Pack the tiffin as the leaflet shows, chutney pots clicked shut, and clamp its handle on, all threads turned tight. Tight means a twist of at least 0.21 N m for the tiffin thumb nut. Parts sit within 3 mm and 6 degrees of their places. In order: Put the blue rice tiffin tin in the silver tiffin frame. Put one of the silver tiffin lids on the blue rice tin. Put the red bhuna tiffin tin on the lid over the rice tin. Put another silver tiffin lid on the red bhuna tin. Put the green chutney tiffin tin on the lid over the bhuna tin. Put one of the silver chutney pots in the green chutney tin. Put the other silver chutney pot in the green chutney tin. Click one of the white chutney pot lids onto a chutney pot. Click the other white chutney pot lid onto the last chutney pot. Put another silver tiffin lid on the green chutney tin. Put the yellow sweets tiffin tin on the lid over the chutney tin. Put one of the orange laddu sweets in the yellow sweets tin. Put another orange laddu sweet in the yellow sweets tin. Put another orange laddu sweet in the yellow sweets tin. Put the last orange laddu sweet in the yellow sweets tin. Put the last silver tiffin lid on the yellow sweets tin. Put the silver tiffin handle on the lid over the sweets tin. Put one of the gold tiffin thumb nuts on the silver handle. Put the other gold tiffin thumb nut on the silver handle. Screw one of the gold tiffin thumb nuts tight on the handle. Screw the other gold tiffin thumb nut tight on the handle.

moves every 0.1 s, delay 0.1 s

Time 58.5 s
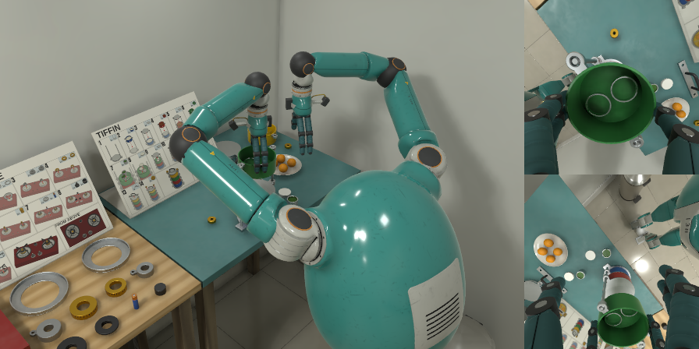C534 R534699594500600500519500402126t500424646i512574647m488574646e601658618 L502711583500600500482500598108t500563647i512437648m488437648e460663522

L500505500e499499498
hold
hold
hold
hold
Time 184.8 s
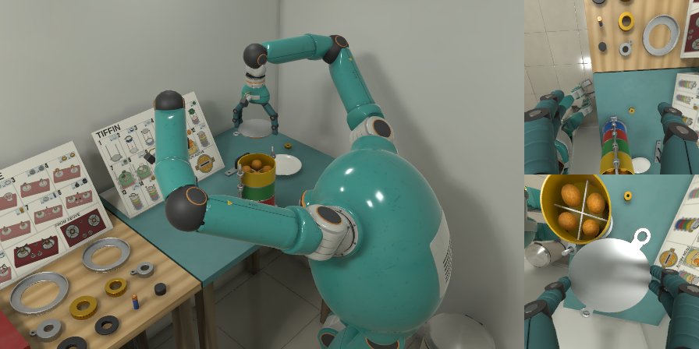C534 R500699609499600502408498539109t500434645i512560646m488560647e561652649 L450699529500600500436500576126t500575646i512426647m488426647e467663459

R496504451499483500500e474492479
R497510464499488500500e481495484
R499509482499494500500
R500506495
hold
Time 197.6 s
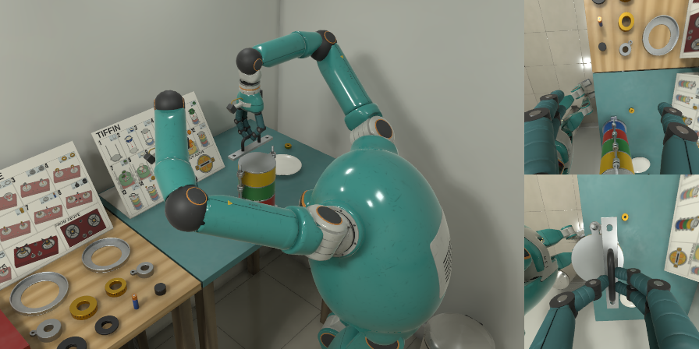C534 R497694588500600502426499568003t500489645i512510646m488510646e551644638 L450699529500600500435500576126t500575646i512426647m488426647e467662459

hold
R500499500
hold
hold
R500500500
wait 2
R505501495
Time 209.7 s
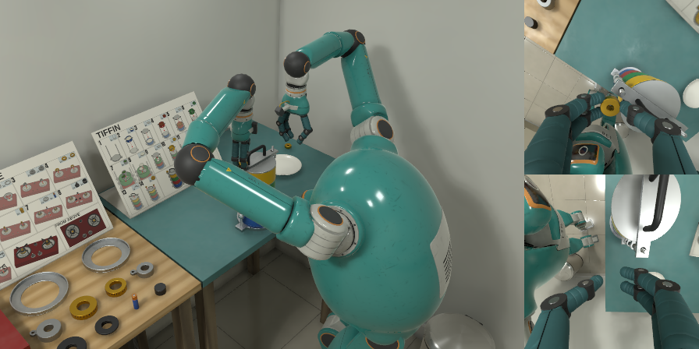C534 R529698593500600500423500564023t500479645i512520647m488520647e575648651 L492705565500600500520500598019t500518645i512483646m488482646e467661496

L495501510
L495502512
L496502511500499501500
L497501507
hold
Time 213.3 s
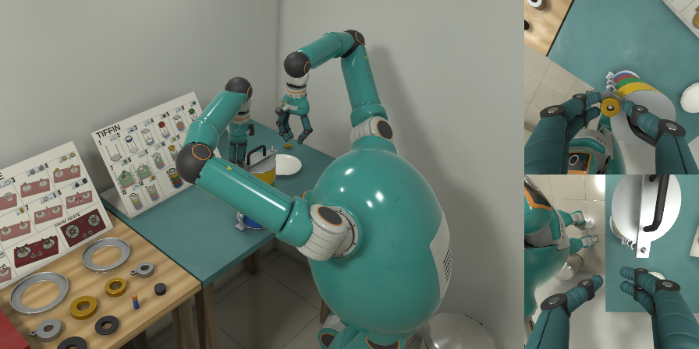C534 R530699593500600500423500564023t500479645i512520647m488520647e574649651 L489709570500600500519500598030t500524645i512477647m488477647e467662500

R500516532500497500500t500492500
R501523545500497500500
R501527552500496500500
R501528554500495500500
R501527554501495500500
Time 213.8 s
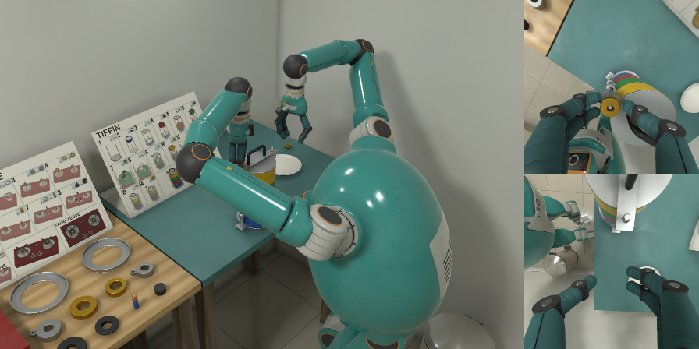C534 R530708612500600499420500560041t500470645i512528647m488528647e586660659 L489709570500600500519500598030t500524645i512477647m488477647e467662500

R501527554501495500500
R501528554501495500500
R501528554501495500500
R500528554500495500500
R500528554500496500500
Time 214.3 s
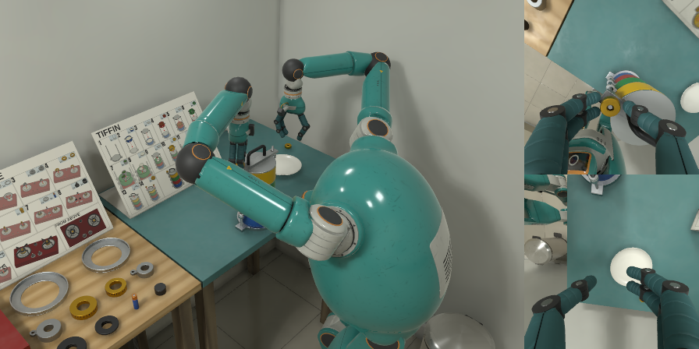C534 R530724642500600500414500552041t500470645i512529647m488529647e601672662 L489709570500600500519500598030t500524645i512477647m488477647e467662500

R500528554501496500500
R500528555501495500500
R500527554501495500500
R500528553501495500500
R500527551501495501500e487502503
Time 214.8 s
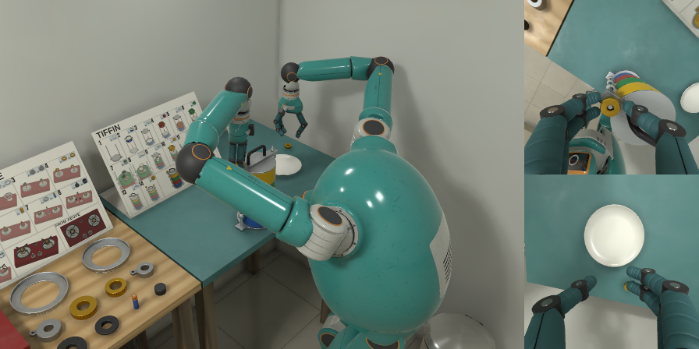C534 R531739672501600499410501544041t500470645i512529647m488529647e603676663 L489709570500600500519500598030t500524645i512477647m488477647e467662500

R499523543500496501500e486500503
R498516533501497501500
R499509518
R499503506
R499500501 L500500500
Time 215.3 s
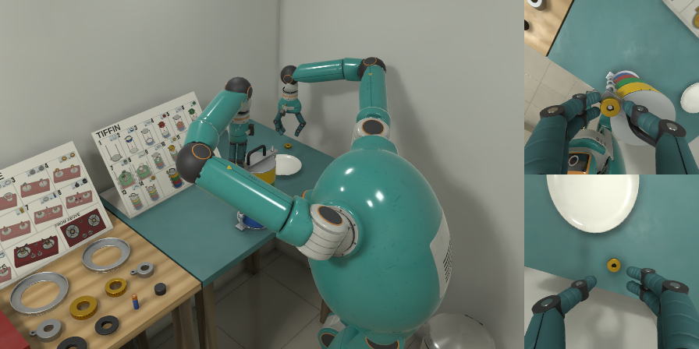C534 R531750693500600500408500538041t500470645i512529647m488529647e597677664 L489709570500600500519500598030t500524645i512477647m488477647e467662500

R499500500500500500500
hold
hold
hold
R499510499
R499522498
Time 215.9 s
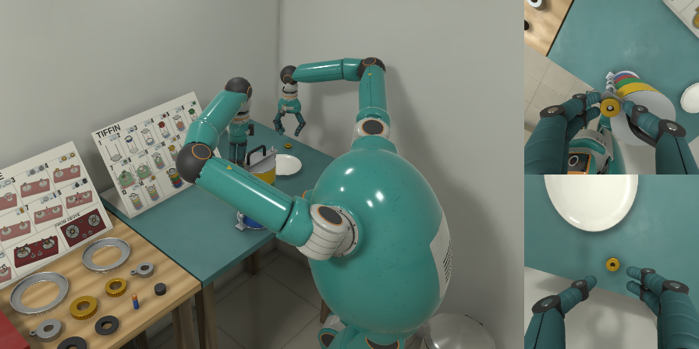C534 R531750693500600500408500538041t500470645i512529647m488529647e597677664 L489709570500600500519500598030t500524645i512477647m488477647e467662500

R499527497
R499526498
R500520499
R500513499
R500507500
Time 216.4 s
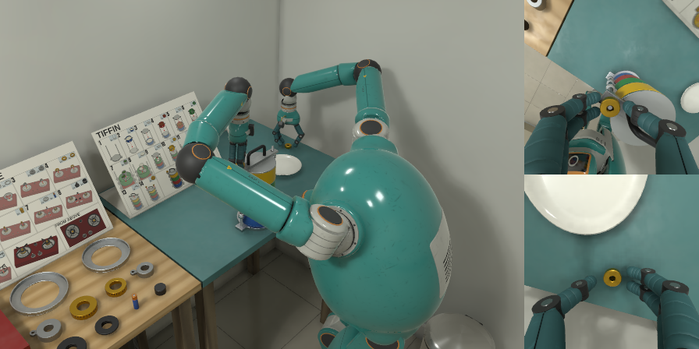C534 R530763692500600500408500539041t500470645i512529647m488529647e594679665 L489709570500600500519500598030t500524645i512477647m488477647e467662500

hold
hold
hold
R500501500t500508500i500492500m500491500
Rt500512500i500488500m500488500
R500501500t500512500i500488500m500488500
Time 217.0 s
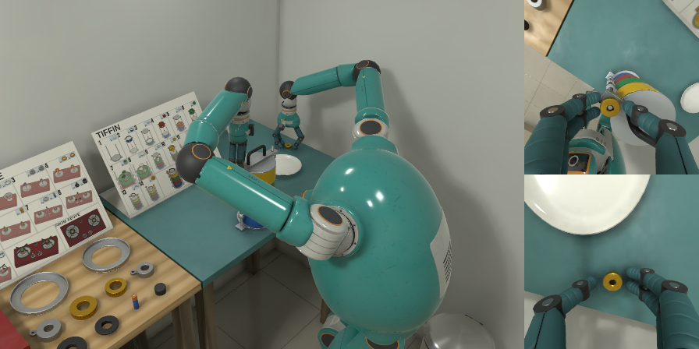C534 R530765692500600500408500539029t500476645i512523647m488523647e594680666 L489709570500600500519500598030t500524645i512477647m488477647e467662500

R500501500t500502500i500498500m500498500
Rt500504498i500497499m500496498
Rt500508497i500495498m500493497
Rt500510496i500493497m500491497
hold
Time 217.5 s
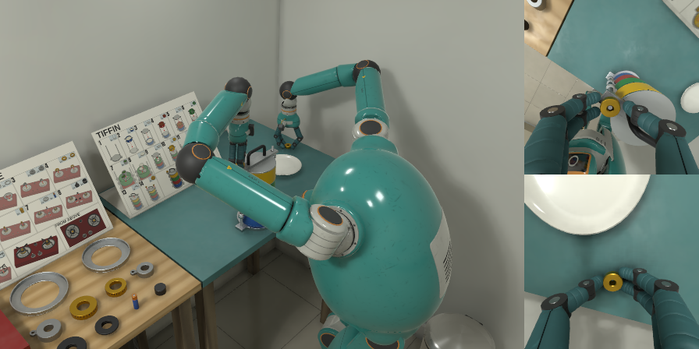C534 R530765692500600500408500539020t500481645i512517646m488519646e594680666 L489709570500600500519500598030t500524645i512477647m488477647e467662500

Rt500509497m500491498
Ri500495499m500490497
hold
hold
hold
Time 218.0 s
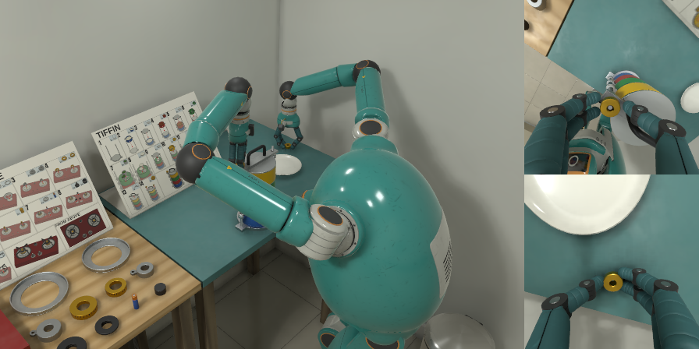C534 R530765692500600500408500539019t500481645i512517646m488519646e594680666 L489709570500600500519500598030t500524645i512477647m488477647e467662500

R499486497500492500500
R498471492500484500500
R496464476500478500500
R493464460499473500500
R491465452499471499500
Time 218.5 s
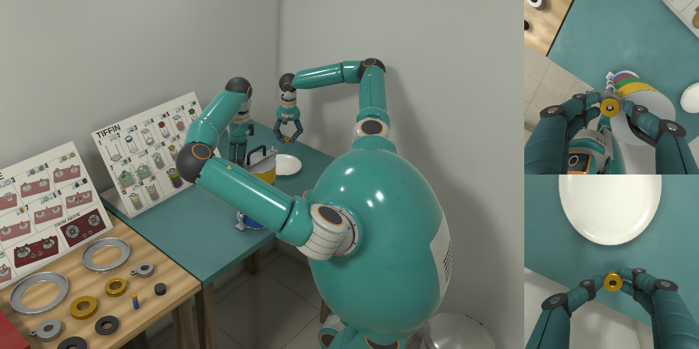C534 R529753685499600500401499513019t500481645i512517646m488519646e597678664 L489709571500600500519500598030t500524645i512477647m488477647e467662500

R490466450500471499500
R491467450500472500500
R491467450499472500500
R491467449499471499500e488489498
R491467449499471499500e485487498
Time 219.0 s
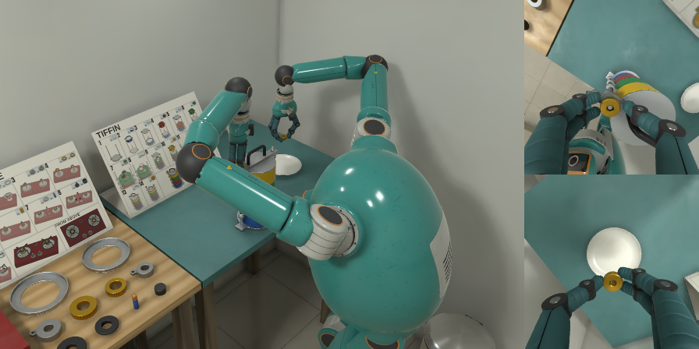C534 R524734657499600501409500458019t500481645i512517646m488519646e599674663 L489709570500600500519500598030t500524645i512477647m488477647e467662500

R490466450499472499500e482486498
R491467450498472499500e477484496
R491468450499472500500
R491468450499472500500
R491467450499472499500
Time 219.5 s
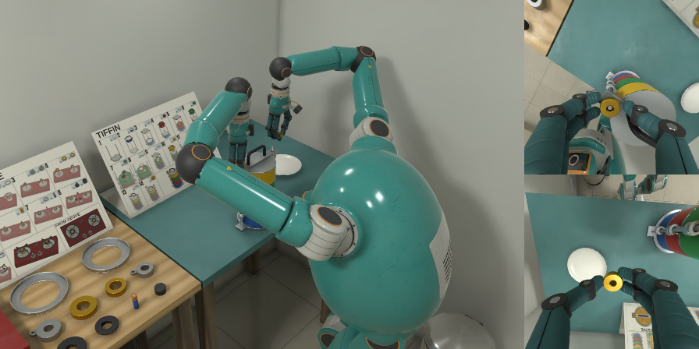C534 R519716629499600501445500417019t500481645i512517646m488519646e587666661 L489709570500600500519500598030t500524645i512477647m488477647e467663500

R491467450499472499500
R490468450499471500500e466477483
R491469451499472500500e467477480
R492474452499472500500e467480478
R493484459499472499500e470487481
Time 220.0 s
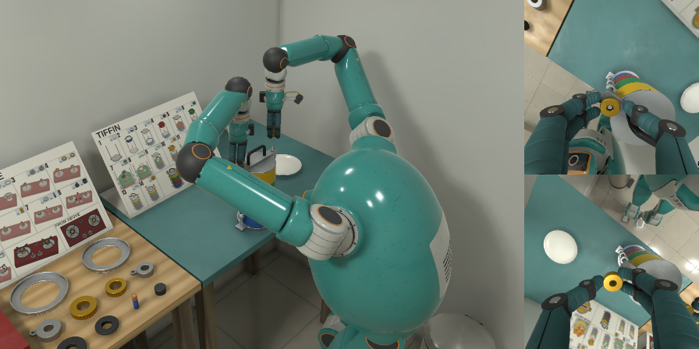C534 R514698601500600501496501400019t500481645i512517646m488519646e568653653 L489709570500600500519500598030t500524645i512477647m488477647e467662500

R495503473499474500500e479497490
R498522488499479500500e488507500
R500521497499487500500
R500509500500495500500
hold
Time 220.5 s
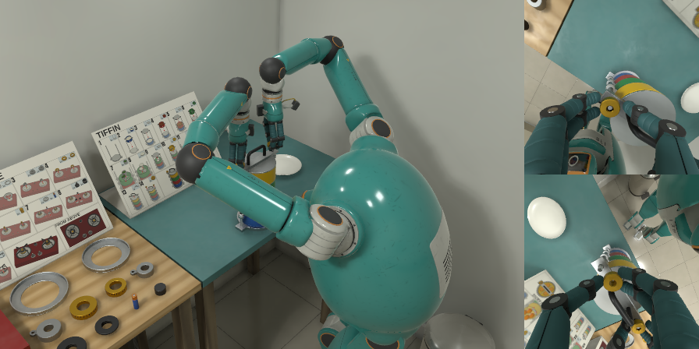C534 R513702591500600500534500406019t500481645i512517646m488519646e558652649 L489709571500600500519500598030t500524645i512477647m488477647e467662500

hold
hold
R500500500499500500500
R500500500
hold
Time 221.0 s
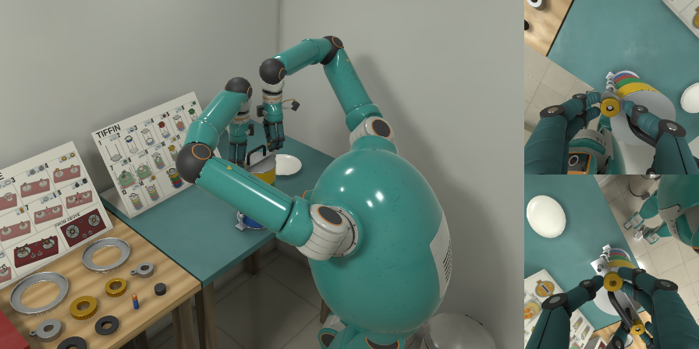C534 R513702591500600500534500406019t500481645i512517646m488519646e558653649 L489709570500600500519500598030t500524645i512477647m488477647e467662500

hold
R501501506
R503501511
R503501513
R503501512501500501500
R502501507
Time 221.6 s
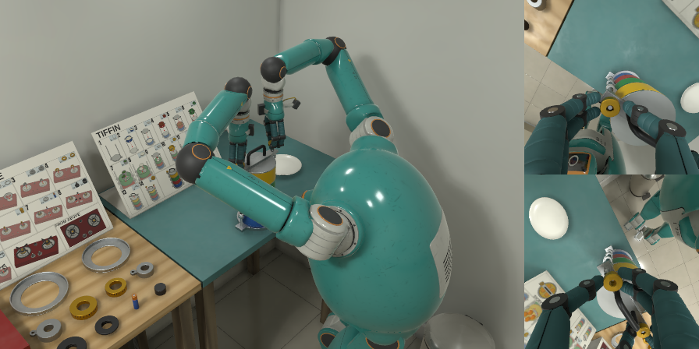C534 R513703595500600500534500406019t500481645i512517646m488519646e561654651 L489709571500600500519500598030t500524645i512477647m488477647e467662500

R500500502
hold
hold
hold
R500502500
R500504500
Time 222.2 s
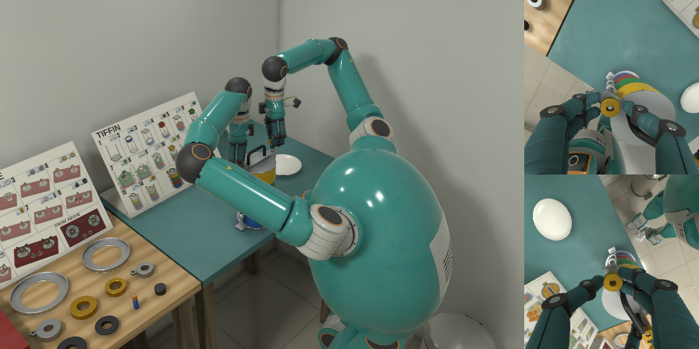C534 R514703597499600501534501406019t500481645i512517646m488519646e562655652 L489709570500600500519500598030t500524645i512477647m488477647e467662500

R500505500
R500504500
R500504500
R501504500
R501504500
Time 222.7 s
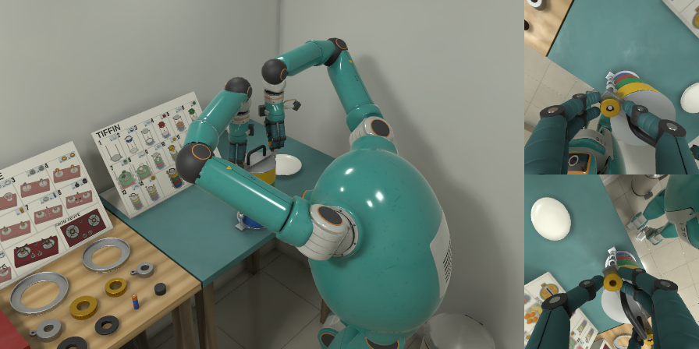C534 R514705597499600501534501406019t500481645i512517646m488519646e562656652 L489709570500600500519500598030t500524645i512477647m488477647e467662500

R500504500
hold
hold
hold
Rt500505499i500498500m500495499
Rt500501500i500500501m500499500
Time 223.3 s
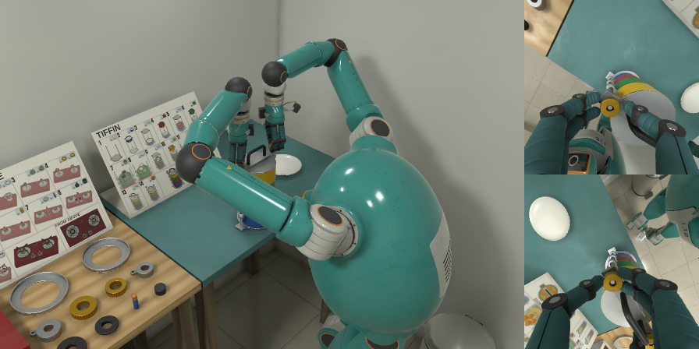C534 R514707597499600501534501406019t500481645i512516646m488519646e562656653 L489709570500600500519500598030t500524645i512477647m488477647e467662500

Rt500499500i500502500m500502500
Rt500498500i500503500m500503500
R501500500t500497499i500504499m500503499
Rm500502500
Ri500503500
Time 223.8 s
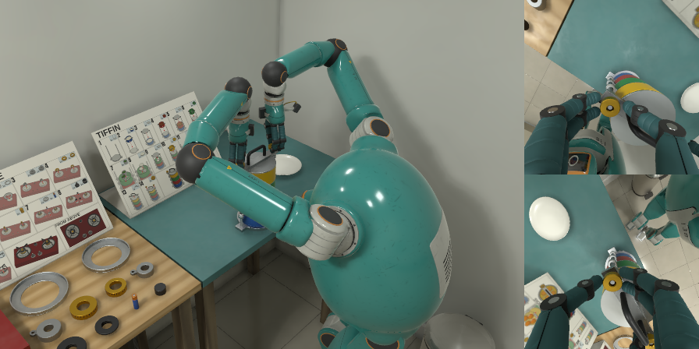C534 R514707597499600501534501406025t500478645i512519646m488522647e562656653 L489709570500600500519500598030t500524645i512477647m488477647e467662500

Rt500499500i500503500m500501500
Rt500499501i500502501
Rt500499501i500502501
R499501500500497500500 L500500500501497500500t500499500i500501500m500501500
R499501500500482499500i500499500m500499500e498501500 L500500500501482500500
R499500500500465499500i500499500 L500500499500466500500
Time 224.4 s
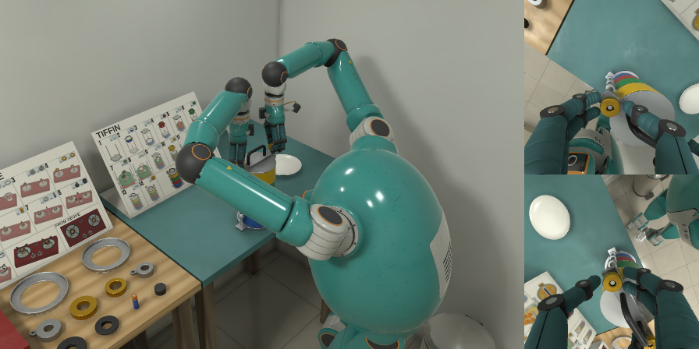C534 R514707597499600501539501408030t500476645i512523647m488523646e562656653 L489709570500600501513499599030t500524645i512477647m488477647e467662500

R499499499500458500500 L500499499500458500500
R499500499499457500500e495506501 L499500500500457500500
R499501499499457499500 L499500500500457499500
R499500499500457499500 L499500500500457499500
R499500500500457500500e495505500 L500500500500457500500
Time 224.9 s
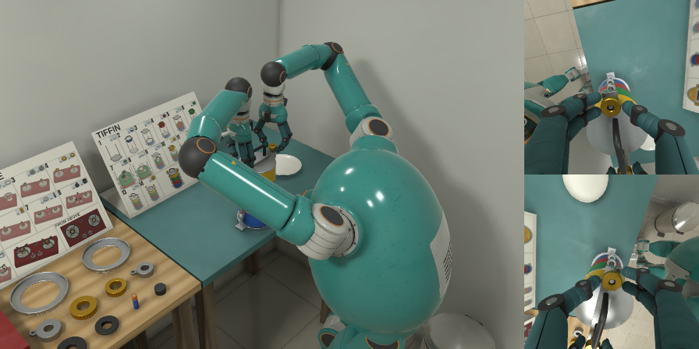C534 R513707596500600500593500464029t500476645i512522647m488522646e559660654 L489709570500600500438500579029t500523645i512478647m488478646e469657498

R500500500500460500500 L500500499500460500500
R501500500500475500500 L500499499501475500500
R500500500500491500500 L500500500
hold
hold
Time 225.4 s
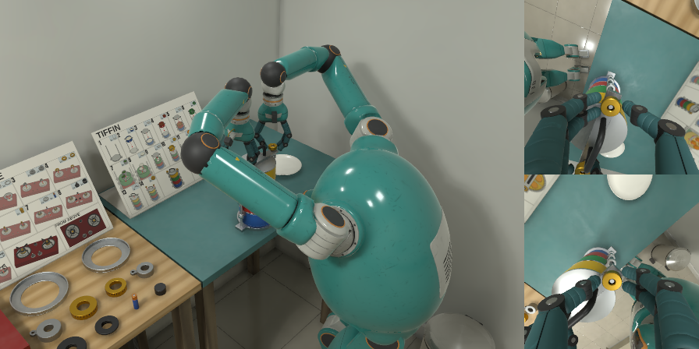C534 R513707596500600501599500511029t500476645i512522647m488522646e557662654 L489709570500600501409500542029t500523645i512478647m488478646e471654497

R500500500500503500500t500504500i500496500m500496500 L500500500500502500500t500496500i500504500m500504500
R499500500500506500500t500505500i500495500 L500500500500506500500t500495500i500505500m500505500
R499500500500512500500t500501500i500499500m500500501 L500500500500512500500t500497499i500503499m500502499
R500500500500519500500t500508497i500494498m500495498 L500500500499519500500t500488496i500509497m500509497
R500500500500532500500t500513495i500489496m500489496 L500500500499532500500t500482492i500514495m500513495e497506502
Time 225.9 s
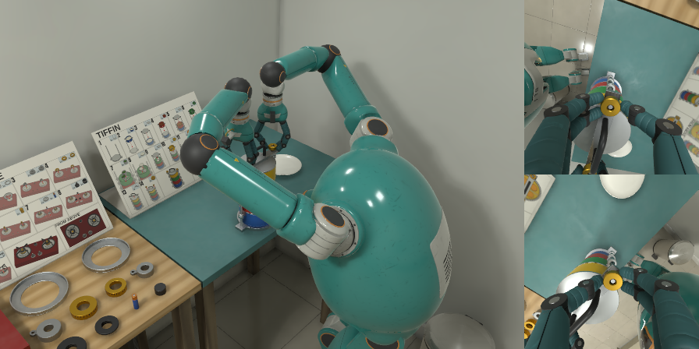C534 R513707596500600500600500497023t500479645i512519647m488520647e557662654 L489709570500600500416500554022t500520645i512481646m488481646e470655497

R500500501500543501500t500514495e506491497 L501500501500543500500m500513496
R500500501501548501500t500513495i500489497m500489497 L501500500500548501500
R500500501501549500500 L501500500500549501500t500485494i500511496
R500499501500550500500e506491497 L501500500500550500500t500486495i500510497m500510497
R500499500500546501500i500489496 L501500500500546500500
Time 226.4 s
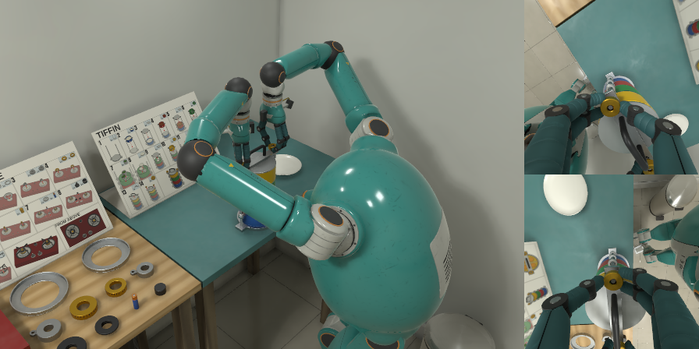C534 R513707597500600501564500423019t500482644i512518646m488518646e559658653 L489709570500600500485500599018t500518645i512483646m488483646e468660499

R500500500500528501500 L501500500500528501500t500487495m500509497
R500500500500510500500t500511496i500490496m500491497 L500500500500510500500i500509497
Rt500510496i500491497m500492497 L500500500t500489496m500508498
Li500508498
Rt500508497i500494498m500494498 L500500500500499500500t500492497i500506498m500506498
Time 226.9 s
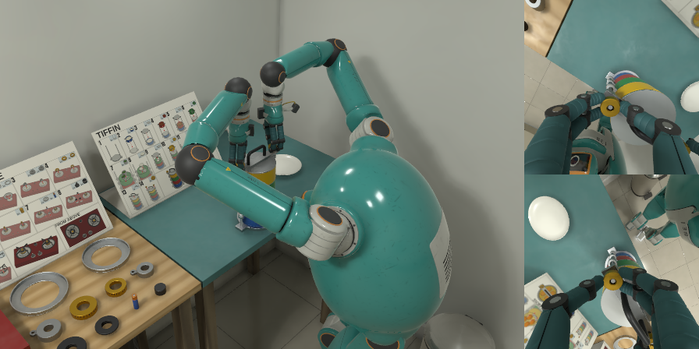C534 R513707597500600500534500406019t500482645i512517646m488518646e561656652 L489709570500600500520500598018t500518645i512483646m488482646e466663500

R500500500500497500500t500503499i500498499m500498499 L500500500500497500500t500497499i500502499m500502499
R499500500500494500500t500499500i500501500m500501500 L500500500500494500500t500501500i500499500m500499500
R499500500500488500500t500498500i500502500m500502500 L500500500500488500500t500502500i500498500m500498500
R500500500500479500500t500497500i500502500m500502500 L500500500500479500500t500502500i500497500m500498500
R500500500500465500500t500498500m500502500e498503501 L500500500500465500500i500498500e505489496
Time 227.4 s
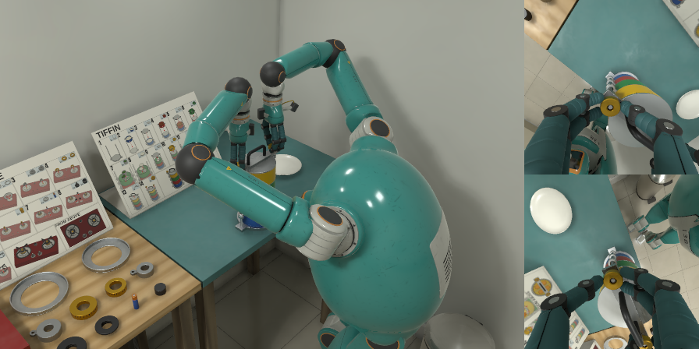C534 R513707597500600500547500412023t500480645i512520646m488520646e561657652 L489709570500600500505500600023t500521645i512481646m488480646e467663500

R500500500500453500500t500499500 L499500500500453500500t500501500
R500500499500448500500 L499500499501448500500
R500501499500445499500i500501500e494509503 L499500499501446499500t500501500i500499500m500499500
R500500499500446499500t500499500m500501500 L499499500500446499500t500501500
R500499499499450500500 L500500500500449500500t500501500i500499500m500499500e509484496
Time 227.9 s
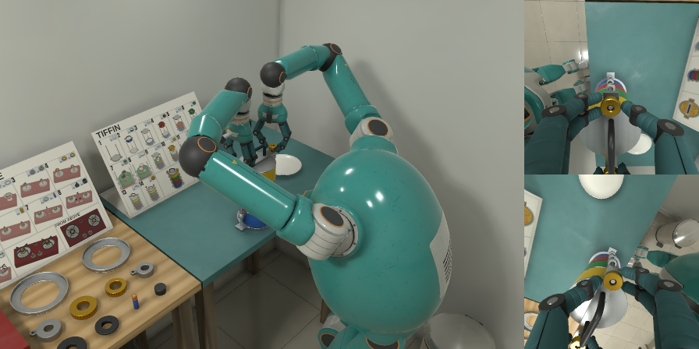C534 R513707596500600501599500485026t500478645i512521646m488521646e558661654 L489709570500600500423500564026t500522645i512479646m488479646e469656498

R500500500500469500500i500501500 L500500500500469500500t500501500i500499500m500499500
R500500500500489500500t500499500 L500499500500489500500
Lt500501500
R500500500
Rt500503500i500496500m500497500 L501500500500501500500t500496500i500504500m500503500
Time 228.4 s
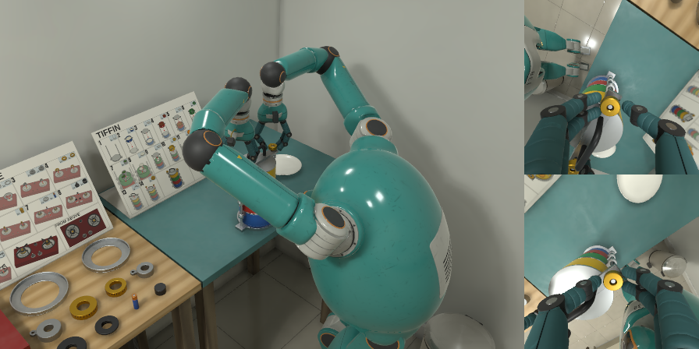C534 R513707596500600500597500522028t500477645i512522647m488522646e556663654 L489709570500600500405500531028t500523645i512478646m488478646e472652497

R501500500500502500500i500495500m500496500 L501500500500503500500t500496499i500503499
R500500500500506500500t500504500 L500500500500506500500t500486495i500510497m500510497
R500500500500513500500 L500500500500512500500t500498500i500501500m500501500
R500500500500521500500t500511496i500492497m500492497e504493498 L500500500500521500500t500490497i500508498m500507498
R500500501500535500500t500518492i500485494m500485494 L501500500500535500500t500481492i500515495m500513495
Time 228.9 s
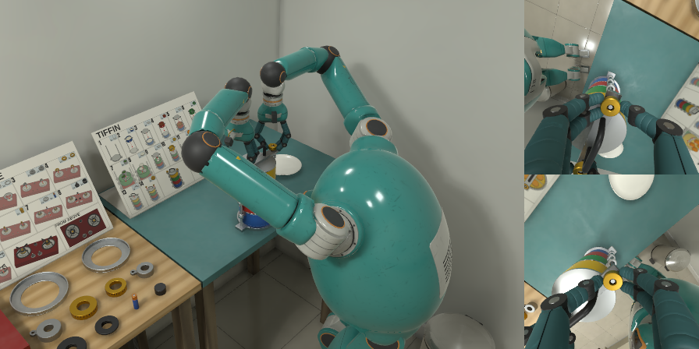C534 R513707596500600500600500508021t500480645i512519647m488519646e557663654 L489709570500600500410500544021t500520645i512481646m488482646e471653497

R500500501501547500500 L501501500500547500500t500483493i500513496m500512496
R500499501501553501500t500516493e506490497 L501500501500553501500t500486495i500511497m500510497
R500499501500554501500t500515494i500487496m500488496 L501500501500554501500t500485494
R500499501500554501500t500513495i500489496m500489497 L501500500499554501500t500487495i500510497m500509497
R500499501500550500500t500515495i500488496m500488497e505491496 L501500500499550500500i500511496
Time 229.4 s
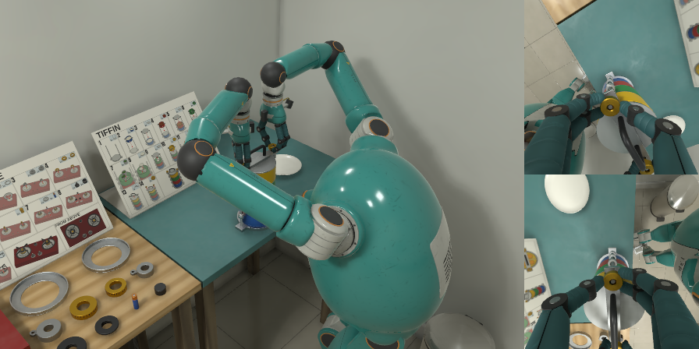C534 R513707597500600500566500425018t500482644i512517646m488518645e560658653 L489709570500600500482500598018t500518645i512482646m488483646e468659499

R500499500500531500500t500514495m500488496 L500500500500531500500t500486495
Rt500513495 L500500500t500488496i500509497m500508498
Rt500512495i500489496m500490496 L500500500500502500500t500491497i500507498m500505499
Rt500510496i500491497m500491497 Lt500492497
Rt500509496i500492497m500492497 Lt500493497i500506498
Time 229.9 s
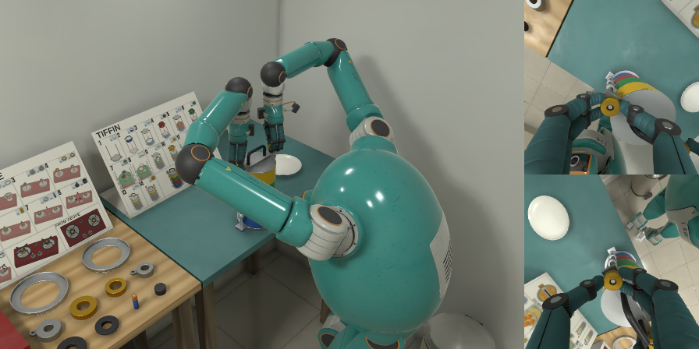C534 R513707597500600500534500406018t500482645i512517646m488517646e561656652 L489709570500600500520500598019t500518645i512482646m488482646e467663500

Rt500507497i500494498m500494498 L500501500500499500500t500495499i500505499m500504499
R500500500501498500500t500503499i500498499m500498499 L500501500500497500500t500498500i500502500m500501500
R499500500500494500500t500499500i500501500m500501500 L500501500500494500500t500501500i500499500m500499500
R499500500500488500500t500498500i500502500m500502500 L500501500500488500500t500502500i500498500m500498500
R500500500500480500500t500498500i500502500m500503500 L500501500500479500500t500502500i500497500m500497500
R500500500500465500500e498505502 L499500500500465500500e504489496
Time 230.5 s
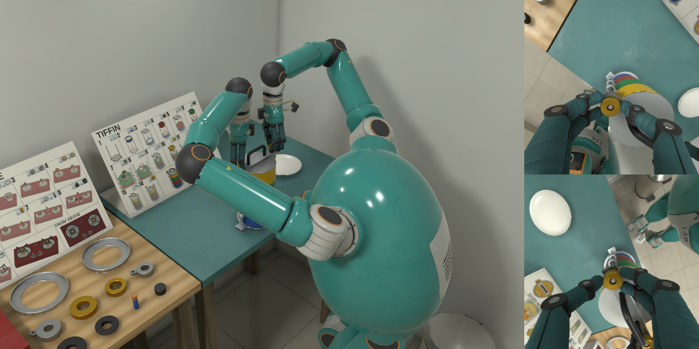C534 R513707597500600500544500410022t500480645i512520646m488519646e561656652 L490709570500600500509500600022t500520645i512481647m488481646e467663500

R500500500500452499500t500499500i500501500 L499499500501453499500
R500500499500447499500 L499499500501448499500
R500500499499447499500t500499500i500501500e495507502 L500499500500447500500t500501500m500499500
R500500500499447500500t500499500i500501500m500501500 L500500500500446500500t500502500i500499500
R500500500500450500500t500498500i500501500 L500500499500450500500m500499500
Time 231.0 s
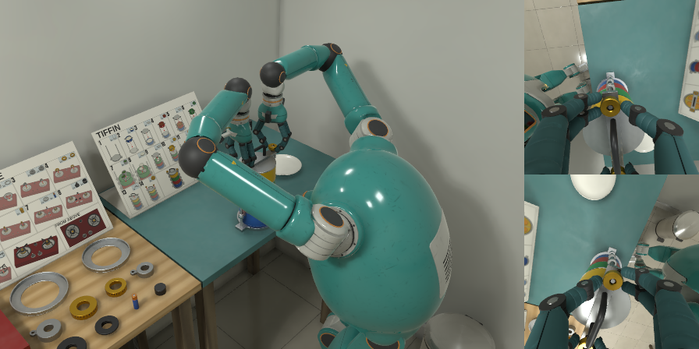C534 R513707596500600500597500475026t500478645i512521646m488521646e558661654 L489709570500600500431500572026t500522645i512479647m488479646e470656498

R500501500500468500500 L500501499500469499500
L499499500501490500500
R500500499500499500500 L499500500500498500500
hold
Rt500503500i500496500m500497500 L500500500500501500500t500496500i500504500m500504500
